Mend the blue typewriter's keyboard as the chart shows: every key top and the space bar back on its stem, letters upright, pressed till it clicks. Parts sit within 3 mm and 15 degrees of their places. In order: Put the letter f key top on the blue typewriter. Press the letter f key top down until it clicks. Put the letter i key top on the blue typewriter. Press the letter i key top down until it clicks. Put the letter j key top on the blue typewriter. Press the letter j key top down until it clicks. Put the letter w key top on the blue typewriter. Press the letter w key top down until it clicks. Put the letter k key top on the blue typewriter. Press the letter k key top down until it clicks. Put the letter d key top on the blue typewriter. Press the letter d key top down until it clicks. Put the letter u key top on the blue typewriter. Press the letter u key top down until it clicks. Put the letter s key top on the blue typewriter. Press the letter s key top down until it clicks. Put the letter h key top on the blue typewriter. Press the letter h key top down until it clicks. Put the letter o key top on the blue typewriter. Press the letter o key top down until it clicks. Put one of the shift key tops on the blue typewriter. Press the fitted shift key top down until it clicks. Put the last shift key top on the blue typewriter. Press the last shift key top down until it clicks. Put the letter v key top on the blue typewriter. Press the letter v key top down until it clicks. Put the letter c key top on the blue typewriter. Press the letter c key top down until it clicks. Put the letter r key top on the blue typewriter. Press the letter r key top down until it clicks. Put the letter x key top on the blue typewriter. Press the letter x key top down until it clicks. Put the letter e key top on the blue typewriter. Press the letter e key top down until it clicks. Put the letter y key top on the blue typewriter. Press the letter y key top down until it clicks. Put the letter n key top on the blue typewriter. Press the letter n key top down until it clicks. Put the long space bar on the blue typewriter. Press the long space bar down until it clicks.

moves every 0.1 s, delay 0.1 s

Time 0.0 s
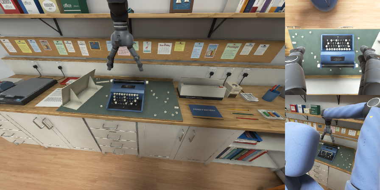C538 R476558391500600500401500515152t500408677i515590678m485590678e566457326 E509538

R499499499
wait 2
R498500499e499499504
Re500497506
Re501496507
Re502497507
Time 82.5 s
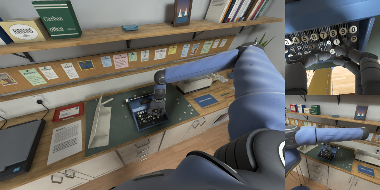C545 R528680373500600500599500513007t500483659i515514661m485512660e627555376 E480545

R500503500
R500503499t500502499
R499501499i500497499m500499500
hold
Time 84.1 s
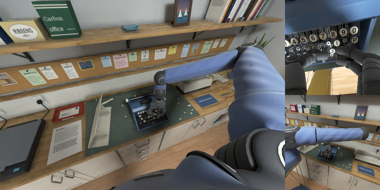C545 R528681373500600500599500512019t500478658i515520660m485520660e627556376 E480545

R497497497500500503500
R491492494499500508500
R489491492499500510500
R490493493499500509500
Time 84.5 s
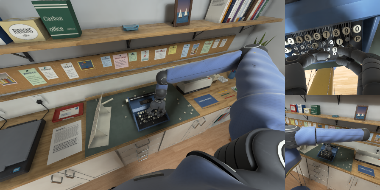C545 R525679371491600499599509513019t500478658i515520660m485520660e633557372 E480545

R493500496500500506500
R496507498
R498510499
R499507499
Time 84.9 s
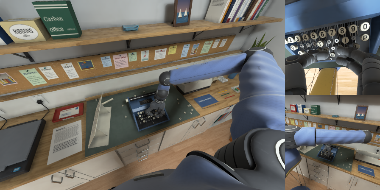C545 R523681371487599499598514513019t500478658i515519659m485520660e635559370 E480545

R499505498
hold
Ri500502504
Ri500503505
Ri500503505
R498500498i500504506
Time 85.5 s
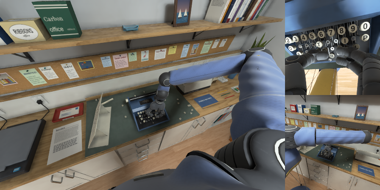C545 R523681371487599500598513512019t500478658i515518657m485520660e635559371 E480545

R498494498i500504507
R498489498499500498500i500504506
R498485498500500492500
R502483503500506489500i500500499
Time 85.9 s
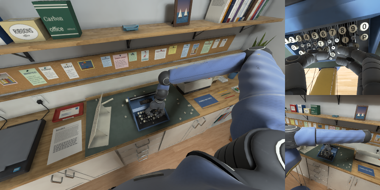C545 R523678371491600499599509512021t500478658i515522664m485520660e631557373 E480545

R509483512500516491500i500498497
R519485521500529494500
R529486528500540497500e522489485
R535487533500547499500e529490479
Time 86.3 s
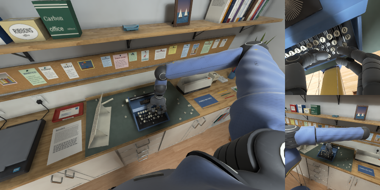C545 R531672379500600500597500475020t500478658i515520661m485520660e632552373 E480545

R538487534500549500500i500500499
R538489532500549499500
R539493530500549499500
R541499528500550499500
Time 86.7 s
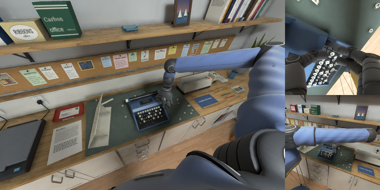C545 R547668393500600500556500417019t500478659i515520660m485520660e645552363 E480545

R544506523500550499500e525505476
R546511519501550499500e526506475
R547513514501549499500e526507474
R549514505501549499500e527508470
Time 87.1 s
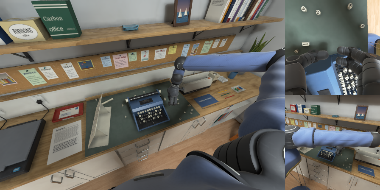C545 R566672402500600499487499401020t500478659i515520660m485520660e655554352 E480545

R550514498501550499500e528508467
R547513488500549500500e529508464
R545513480500548500500e528507462
R538512476500544499500
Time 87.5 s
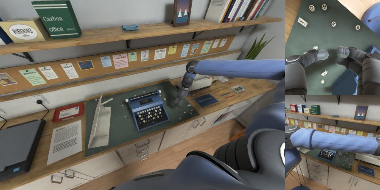C545 R584678400499600499431499428020t500478659i515520660m485520660e664556342 E480545

R530510476500537499500
R520509480500528500500
R513509485500519500500
R507506491500511500500
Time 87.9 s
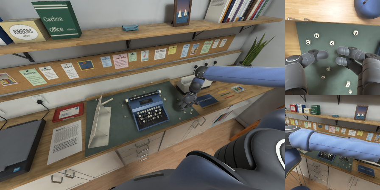C545 R596684391500600500404500471020t500478659i515520660m485520660e673559328 E480545

hold
R500499498
hold
hold
R497508499500502499500
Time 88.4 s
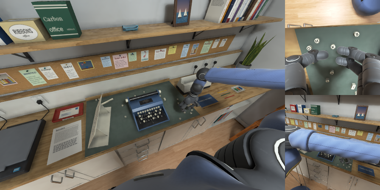C545 R597685390500600500403500475020t500478659i515520660m485520660e674559327 E480545

R496517500500503499500
R497521500500502500500
R499518500
R499512499
